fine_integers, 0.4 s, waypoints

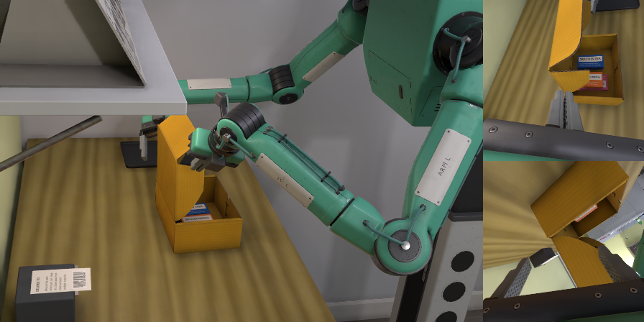R 614 -271 140, 6 88 -48, -90 26 36, 102. L 582 57 257, 26 -65 -72, -95 -4 -30, 2. Base. Camera 822 1290 862, -24 -87 -42, -97 22 9
61361,-27140,14027,-11781,19632,11189,10196,58220,5728,25690,18259,-19619,10130,246,0,0,0

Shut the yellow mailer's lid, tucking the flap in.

62218,-28071,12250,-7182,23030,12019,10196,58606,1825,31364,17636,-24385,10356,569,0,-3,2
